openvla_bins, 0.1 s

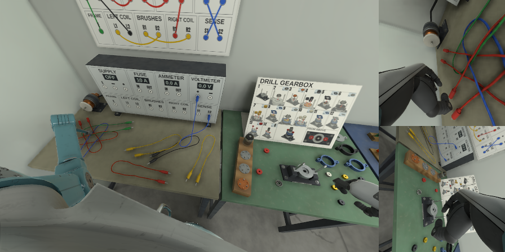R 468 209 418, 35 44 83, -47 -68 56, 11, tips 18 28 106, 17 66 108, 6 43 74. L -602 53 710, -48 71 51, 42 70 -57, 12, tips 18 -28 106, 17 -66 107, 6 -44 74. Base. Head 21 51. Camera 618, 0 -64 -77

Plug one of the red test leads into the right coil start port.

128 128 128 128 128 128 30 128 128 128 128 128 128 128 128 128 128 128 128 128 128 128 31 128 128 128 128 128 128 128 128 128 128 128 128 128 128
